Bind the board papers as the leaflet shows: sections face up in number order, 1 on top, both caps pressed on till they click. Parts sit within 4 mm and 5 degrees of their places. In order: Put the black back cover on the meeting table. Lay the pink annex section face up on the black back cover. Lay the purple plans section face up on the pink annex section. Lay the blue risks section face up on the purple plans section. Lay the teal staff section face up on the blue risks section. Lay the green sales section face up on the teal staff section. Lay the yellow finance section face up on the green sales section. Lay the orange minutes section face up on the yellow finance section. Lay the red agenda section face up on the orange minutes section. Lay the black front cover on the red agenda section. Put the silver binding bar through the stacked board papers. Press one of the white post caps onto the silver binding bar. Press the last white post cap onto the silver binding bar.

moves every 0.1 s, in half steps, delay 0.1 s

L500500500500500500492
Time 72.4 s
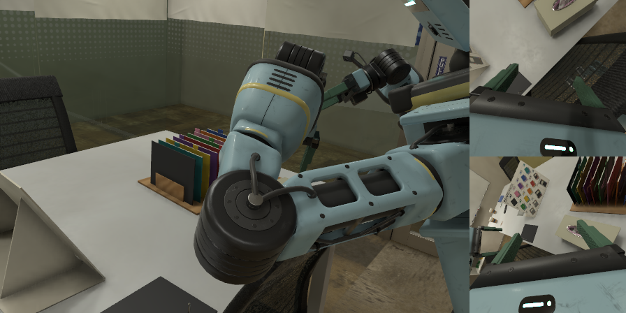C520 R556557509414550486510542590110e649572561 L523571436495590543599510491110e506555346

L486512490503502498500
L466530474507502493484
L449546459509504489500
L438554453511506488489
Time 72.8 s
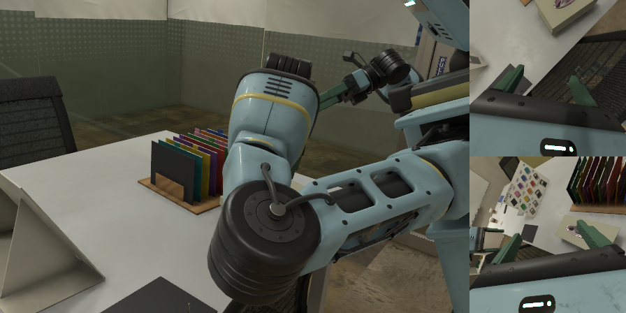C520 R556557509414550486510543590110e649572561 L518576432499589546599507490090e510555338

L434556450513506487500
L432556451514506486492
L431556450516506487500
L430558448514506488493
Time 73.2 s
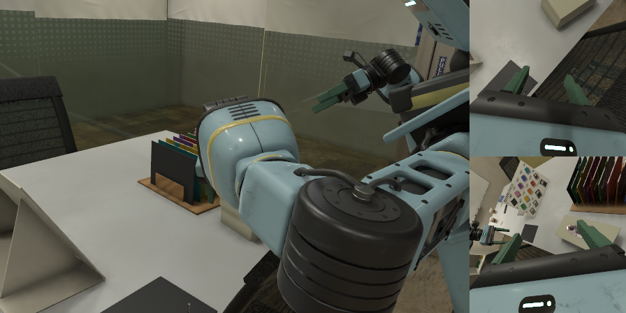C520 R556557509414550486510543590110e649572561 L503588421510583555599498486071e525544320

L431558447514506488500
L433558449514506488491
L435558445512504490500
L437558441513502491485
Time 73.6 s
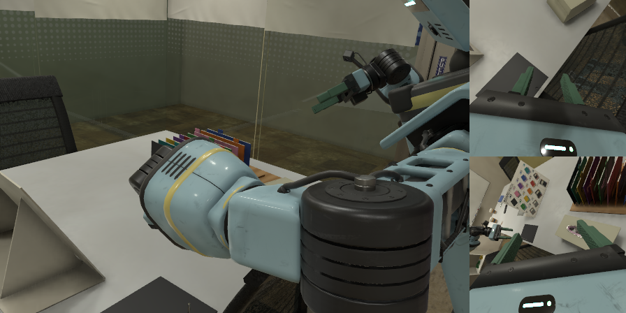C520 R556557509414550486510543590110e649572561 L488601409519576563598491482055e527542318

L445558435512500497500
L453558428511496505500
L468550430508494512500
L485536438503492515500
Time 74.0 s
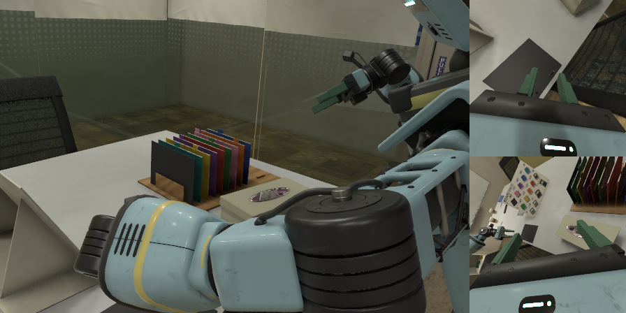C520 R556557509414550486510543590110e649572561 L476614393518570569598492482040e526545319

L496520457500492514500
L500510478
L500504493499498503500
hold
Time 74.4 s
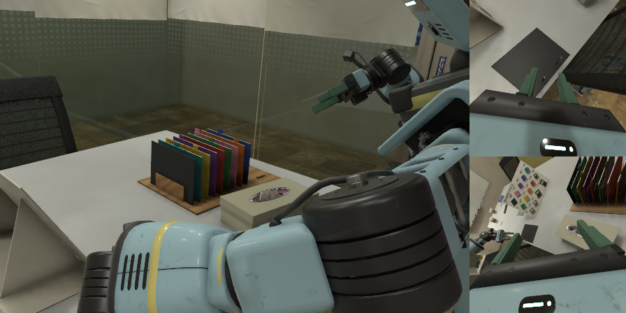C520 R556557509414550486510543590110e649572561 L475618385510571570599500487040e529541317

L500500500
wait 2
L501530509500500500496
L501558516500500500493
L499568517
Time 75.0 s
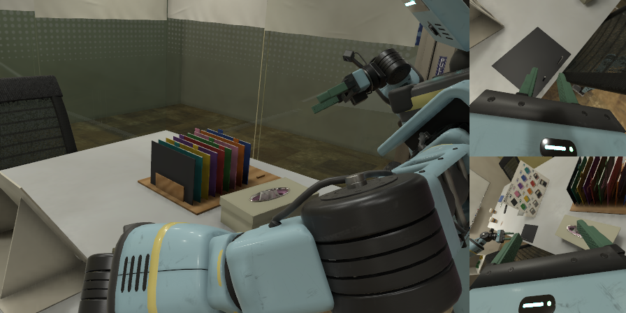C520 R556557509414550486510543590110e649572561 L475619385509571570599500487039e529542317

L500564514
L501554509
L499540503
L500522500
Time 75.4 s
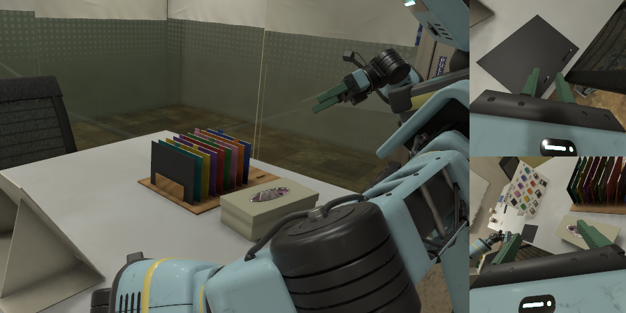C520 R556557509414550486510543590110e649572561 L476633389510571570599500487033e525550320

L500508500
hold
L500500500500500500467
hold
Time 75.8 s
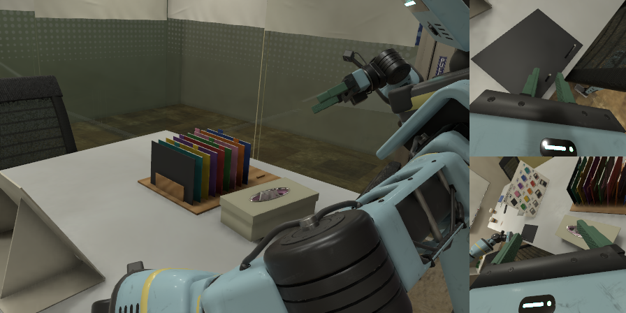C520 R556557509414550486510542590110e649572561 L476638389509571570599500487033e524552321

hold
hold
hold
hold
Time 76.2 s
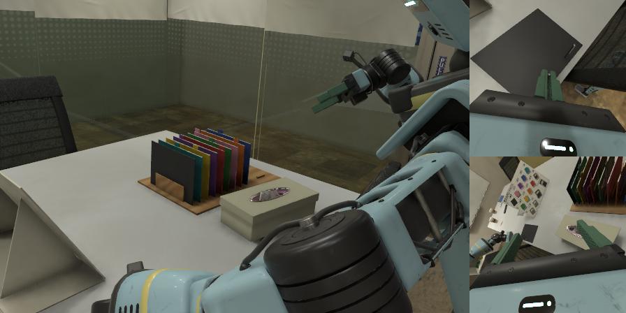C520 R556557509414550486510543590110e649572561 L476638389509571570599500487004e524552321

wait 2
L502468506
L506436513498504501500
L510416527498508501500
L515410538500512500500
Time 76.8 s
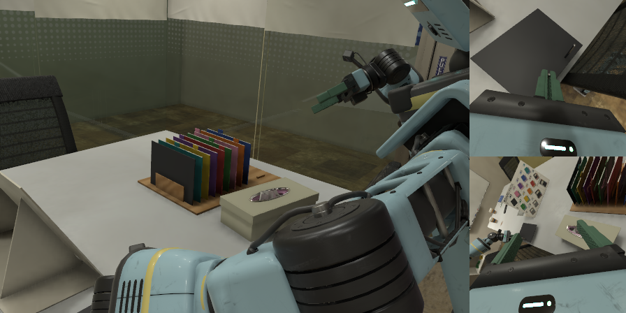C520 R556557509414550486510542590110e649572561 L476631390510572569599500486004e525548320

L518408546503516501500
L519412550503516501500
L519414550502516499500
L520414552502516499500
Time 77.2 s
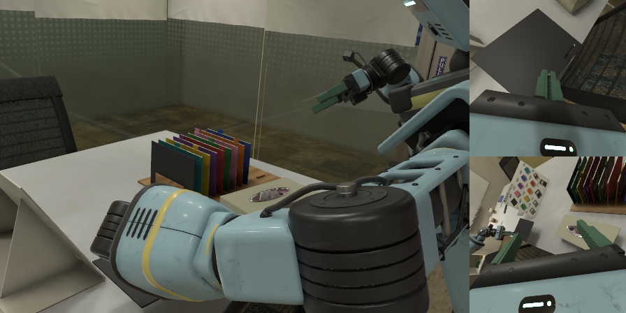C520 R556557509414550486510542590110e649572561 L479611400517572568597500475004e527544319

L520412552500516500500
L520412552501516502500
L520414552503516501500
L520416552502516499500e466526532
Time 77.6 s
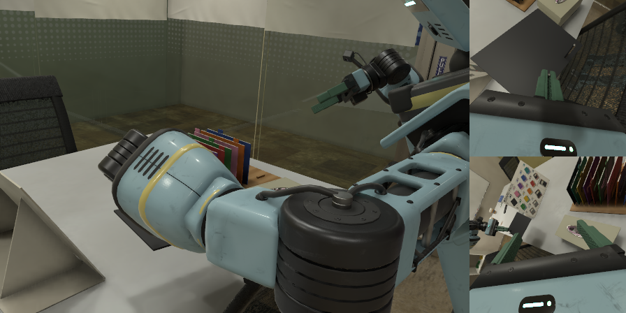C520 R556557509414550486510542590110e649572561 L484592412525572565593500464004e524547321

L518420548502516499500
L516422549503516501500
L516430547502516499500
L518430546502514499500
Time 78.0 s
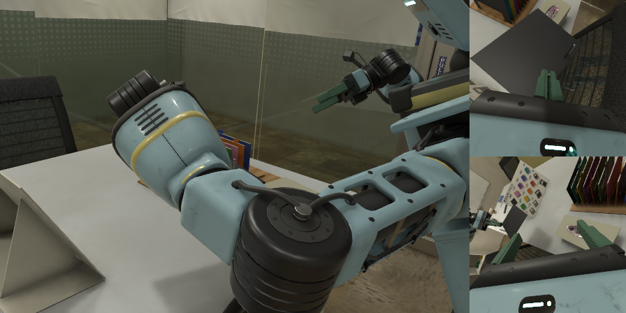C520 R556557509414550486510542590110e649572561 L488572424534572561587500451004e515553330

L515432545503514501500
L516432547503514501500
L516432547502514499500
L518434546502516499500
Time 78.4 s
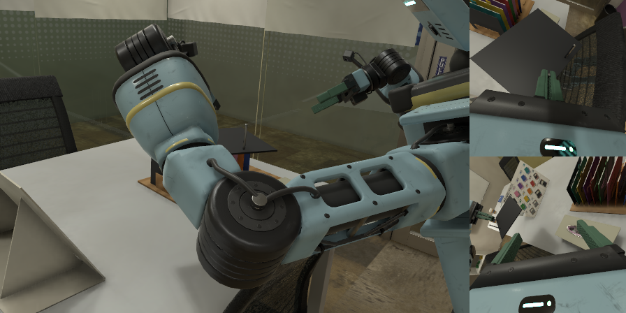C520 R556557509414550486510542590110e649572561 L492557435541571557581500442004e506555344

L519434547503516501500
L518434548503514501500e475472571
L516434547502514499500e480466571
L516434547500514500500
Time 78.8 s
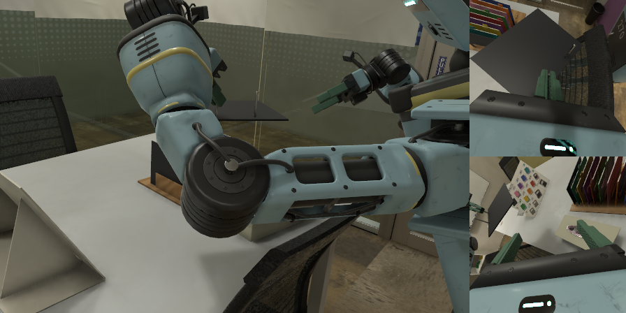C520 R556557509414550486510542590110e649572561 L495543445548571552574500433004e500551361

L516442542500514500500
L513452534502512499500
L508472519
hold
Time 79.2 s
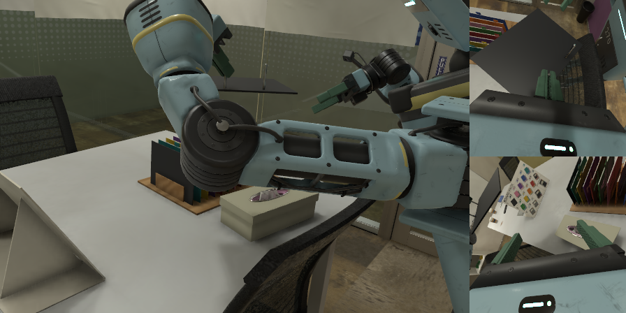C520 R556557509414550486510543590110e649572561 L498531454553571547567500426004e497543376

hold
hold
hold
B500499501
B499496502
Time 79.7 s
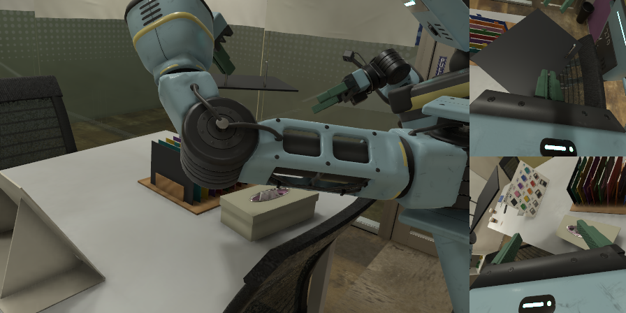C520 R556557509414550486510543590110e649572561 L498531454552571547567500426004e497543377

B498493503
B498490504
B497487506
B497484507
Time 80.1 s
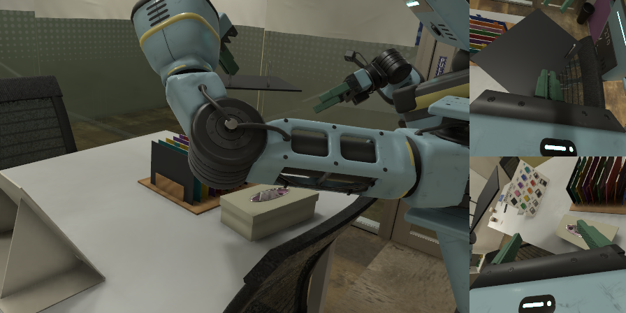C520 R558557510415550485509542590110e650572563 L501531454552571548568500427004e499543377

B496482508
L501498502 B496480509
B495477511
B495475512
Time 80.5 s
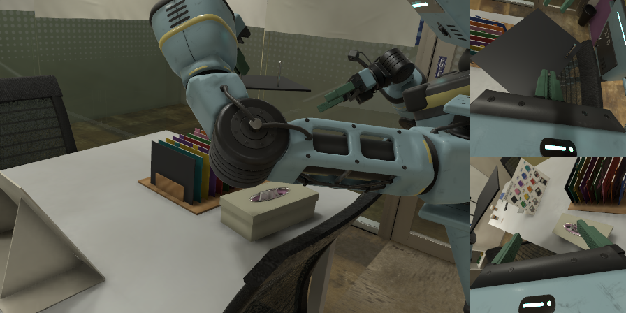C520 R562557513415550483507542590110e652572569 L506531457551571549570500429004e507543379

B494473512
B494471513
B494469514
B493467515
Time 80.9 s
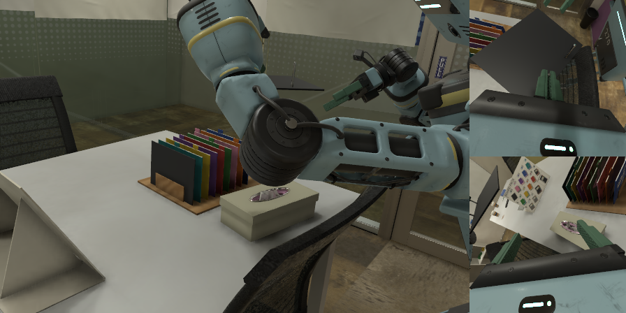C520 R568557519416550479503542590110e656572578 L515531460549571551573500431004e518543383

B493465516
B493464516
B493463517
B492463517
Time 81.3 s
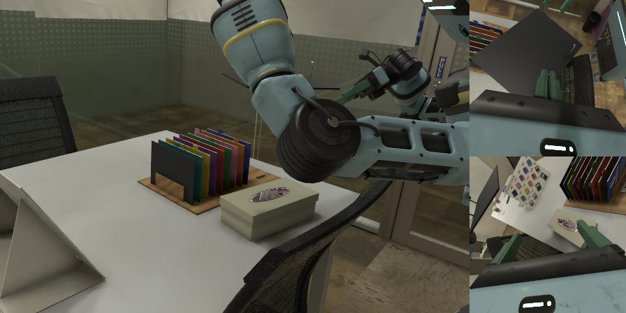C520 R574557525417550476499542591110e660572589 L524531464546571553576500435004e531543387

B492462518
B492461518
B492461518
B492461517
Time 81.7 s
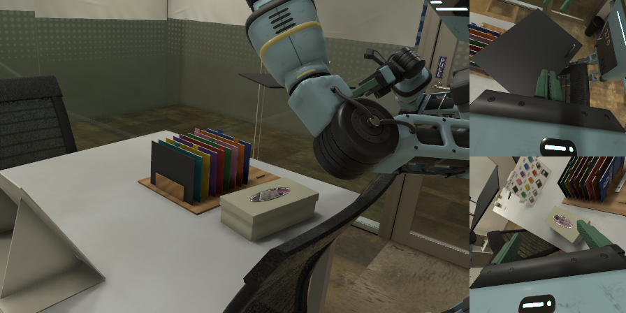C520 R582557533418550471494542590110e664572601 L534531469543571556579500439004e546543393

B492461518
B492461518
B492461517
B492462517
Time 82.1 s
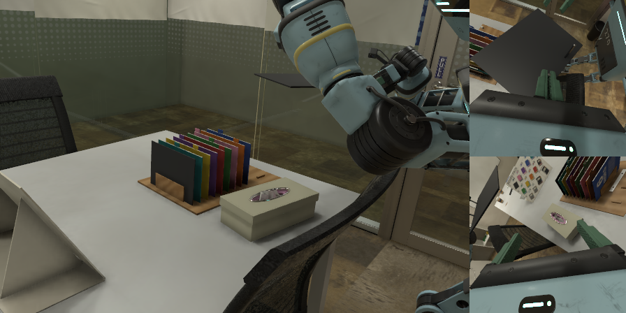C520 R589557542420550467489542590110e667572615 L545531475540571558582500443004e561543400

B493464517
B493465516
B493466515
B493468515
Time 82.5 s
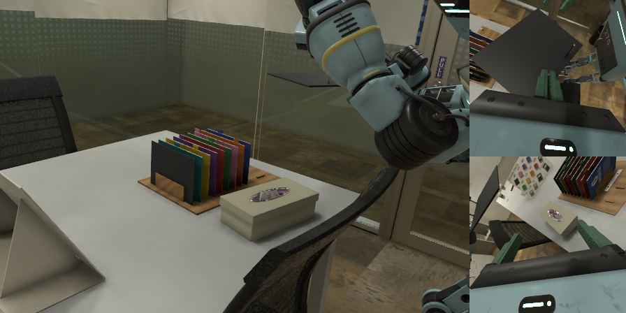C520 R596557552422550462484542589110e670572627 L556531483537571560585500448004e575543408

B494469514
B494471513
B494473512
B495476511
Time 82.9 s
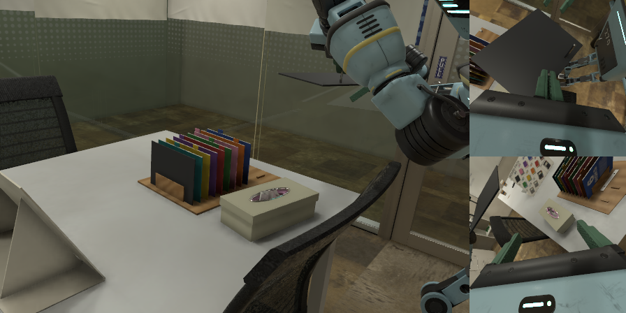C520 R601557559424550459480543588110e672572638 L564531489534571562588500452004e586543414

B496478510
B496480509
B496483508
B497485507
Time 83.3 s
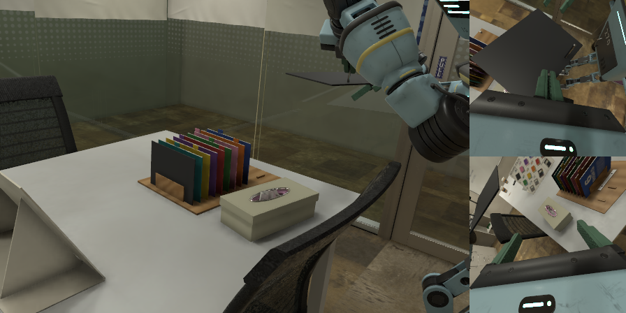C520 R604557565425550457478543588110e673572646 L569531493532571563589500454004e594543420

B497488506
B498491504
B499494503
B499497502
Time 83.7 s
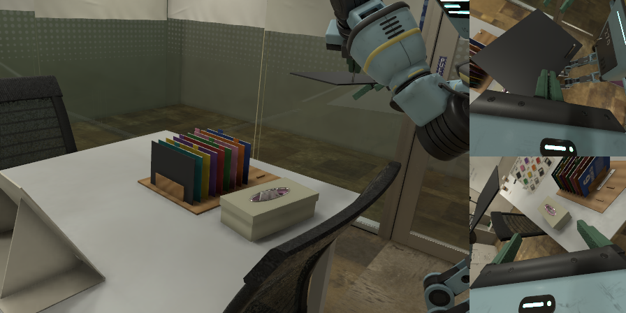C520 R606557567425550456476543587110e673572650 L572531495532571563590500456004e599543423

hold
B500499501
B501497502
B501496503
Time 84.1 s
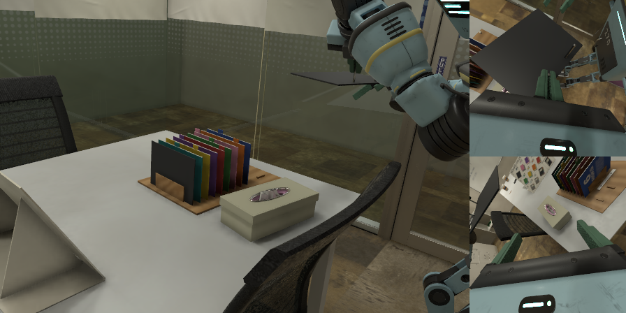C520 R606557567426550455476542587110e673572651 L573531495531571563590500456004e600543423

B501495504
B501493505
B501492507
B501491508
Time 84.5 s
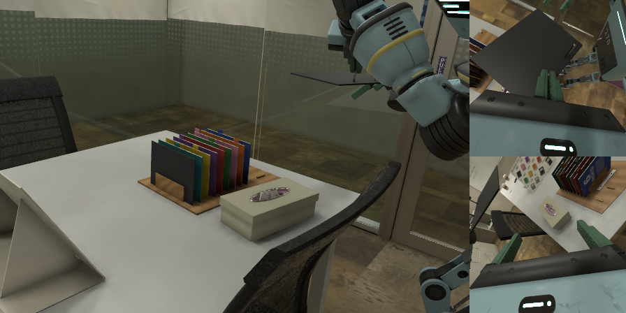C520 R606557568426550454475542587110e671572653 L573531496531571564590500457004e601543424

B502489509
B502488509
B502487511
B502486512
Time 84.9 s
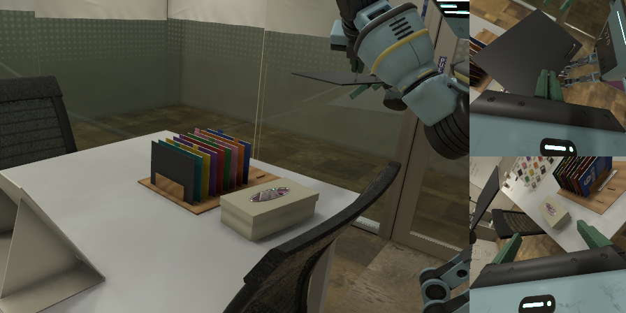C520 R605557571428550452472543586110e668572656 L574531497529571565592500460004e604543426

B502485513
B503484514
B503482515
B503481516
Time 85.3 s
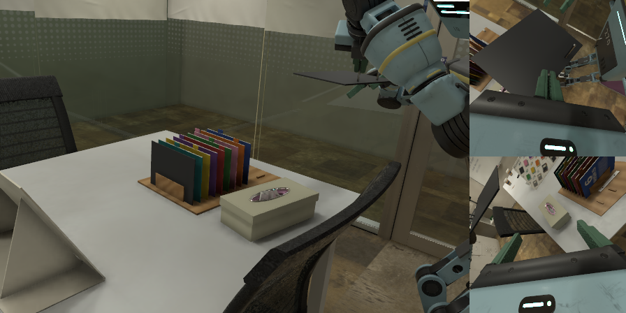C520 R604557573429550450469542585110e664572661 L576531498526571566593500463004e609543428

B503480517
B504478518
B504477519
B504477520
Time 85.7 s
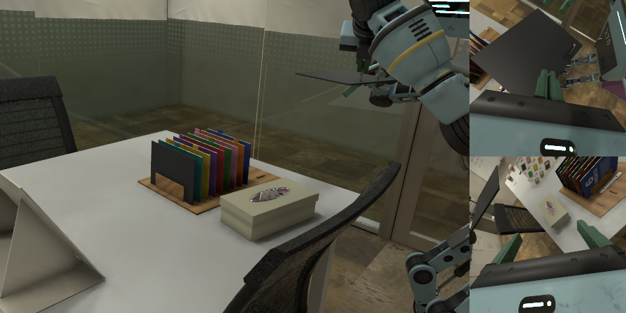C520 R602557576432550446465542583110e657572668 L578531500523571567595500468004e614543432

B504476521
B504474522
B504473522
B505472523
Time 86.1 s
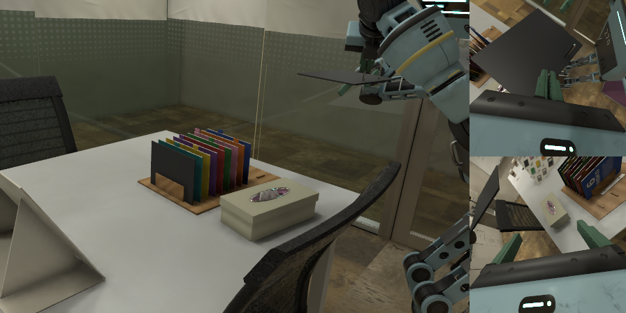C520 R599557580436550441459542581110e649572675 L581531503518571568597500475004e621543437

B505471524
B505470525
B505470526
B506469527
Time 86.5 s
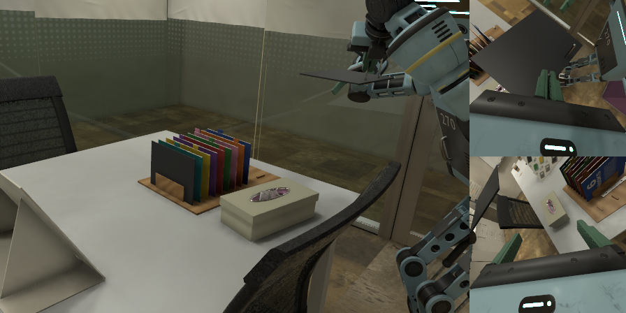C520 R595557585441550437453542577110e638572683 L583531507513571569598500482004e628543444

B506468527
B506467527
B506466528
B506465529
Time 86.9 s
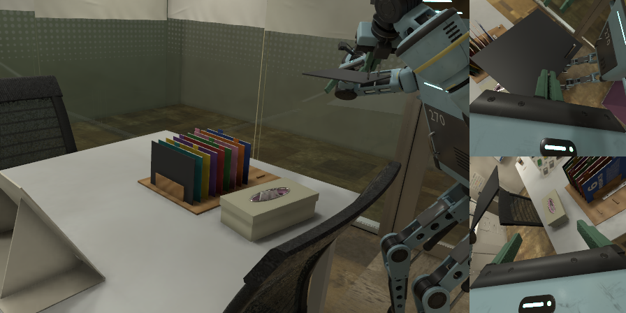C520 R591557590446550432447542573110e626572691 L586531511507571570600500491004e636543452

B506465530
B506465531
B506464531
B506463531
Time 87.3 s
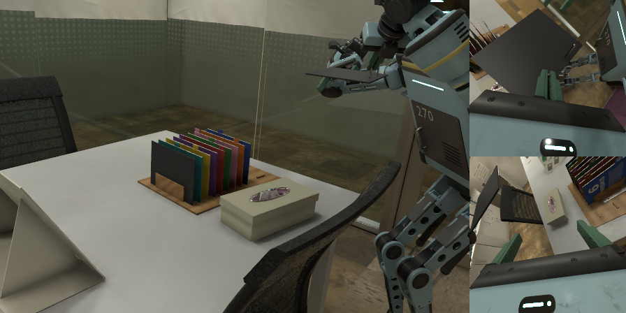C520 R587557594452550428441542569110e612572698 L588531515501571571600500499004e643543461

B507462531
B507462532
B507462533
B507461533
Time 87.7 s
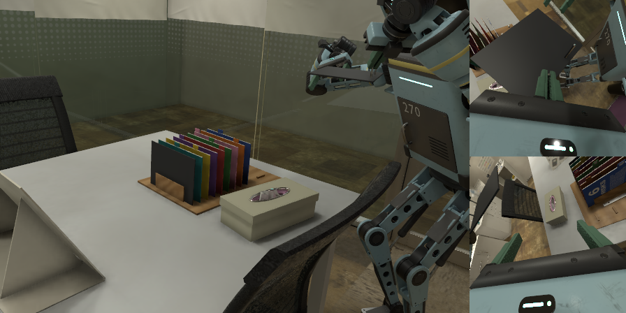C520 R581557600460550423434543562110e596572705 L590531521493571570600500510004e650543472

B507460533
B507460533
B507460534
B507460534
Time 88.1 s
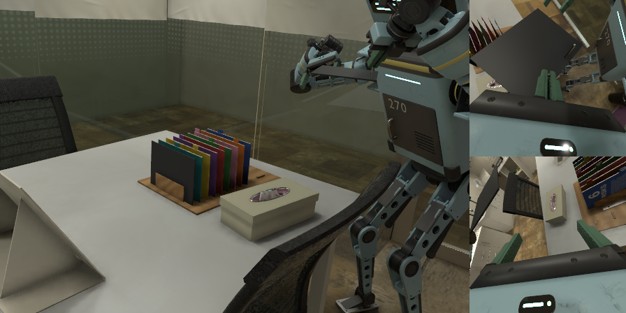C520 R575557603467550420428542555110e578572710 L592531526487571569598500519004e657543484

B508460534
B508460534
B507460534
B507459534
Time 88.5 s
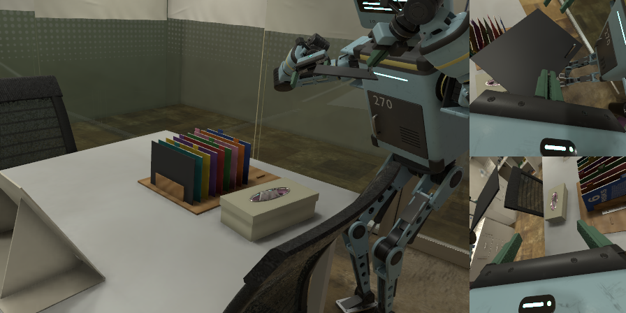C520 R567557607477550416422543547110e560572713 L593531532479571567595500530004e662543497

B507459535
B507459535
B507460534
B508460534
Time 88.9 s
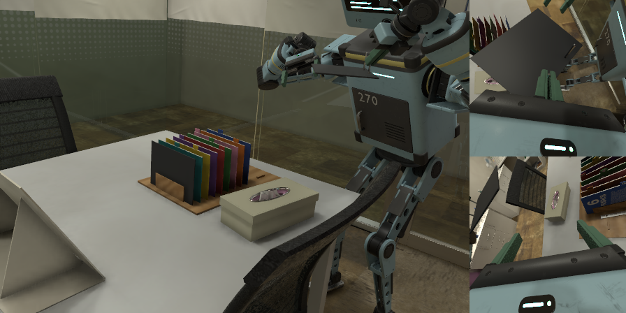C520 R560557610486550414418542538110e542572715 L593531538472571565592500540004e666543510

B508460534
B507460534
B507460534
B507460534
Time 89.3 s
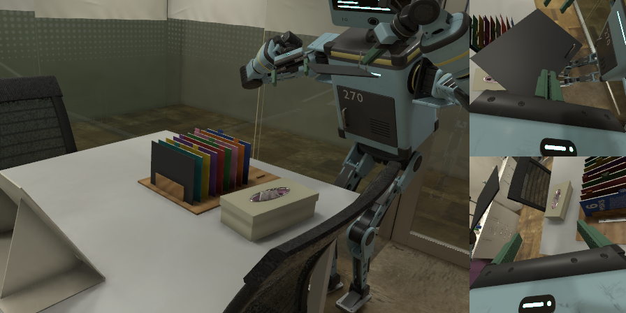C520 R552557612495550413414543529110e523572714 L593531544465571561587500550004e668543524

B507461533
B507461532
B507461532
B507462532
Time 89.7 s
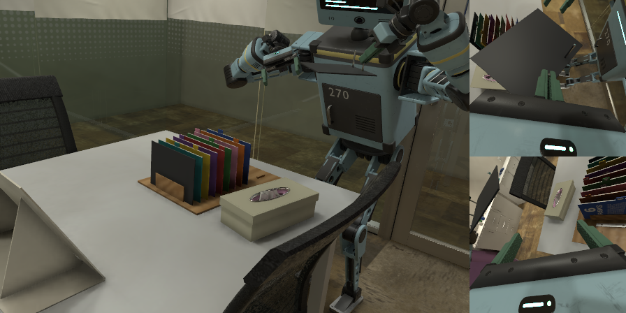C520 R545557613504550413412542520110e505572712 L592531549459571558581500558004e669543537

B507463532
B506463532
B506463531
B506464530
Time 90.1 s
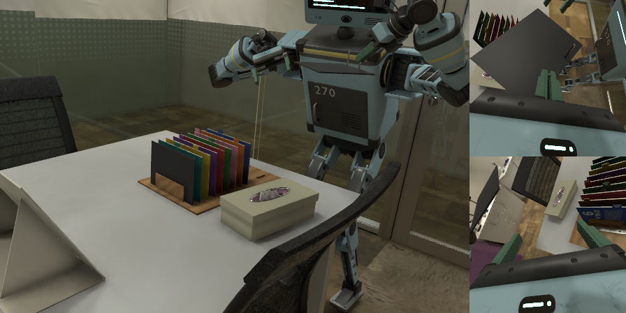C520 R537557613513550414410542512110e488572708 L591531555454571553575500566004e668543550

B506465530
B506465529
B506466529
B506467528
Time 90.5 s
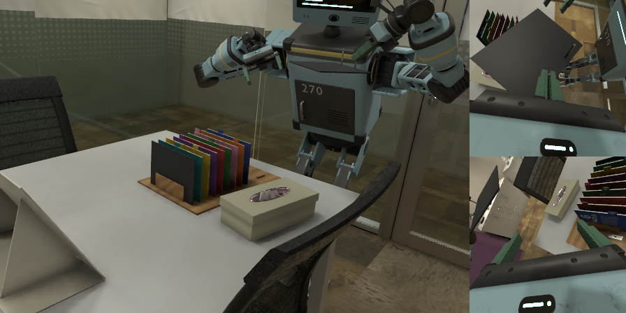C520 R531557613519550415410542504110e473572703 L590531559450571549570500572004e667543563

B506468527
B506469526
B505469526
B505470525
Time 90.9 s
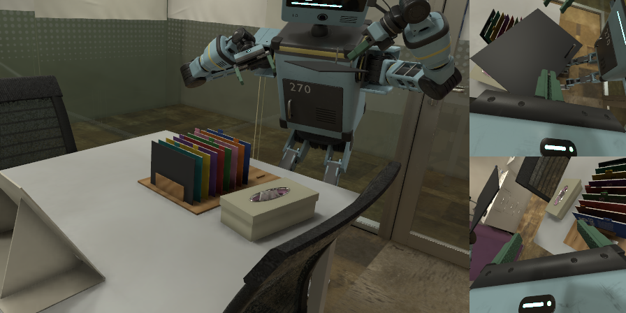C520 R525557612526550417410542497110e459572697 L588531563446571545563500577004e664543573

B505471525
B505472524
B505473523
B504474521
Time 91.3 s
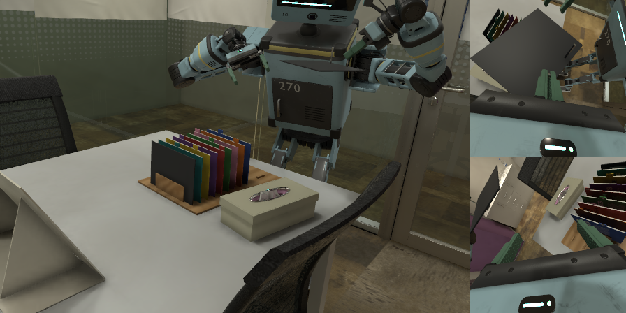C520 R519557611533550420410542489110e447572690 L585531568442571540557500582004e661543583

B504475521
B504477520
B504478519
B503478518
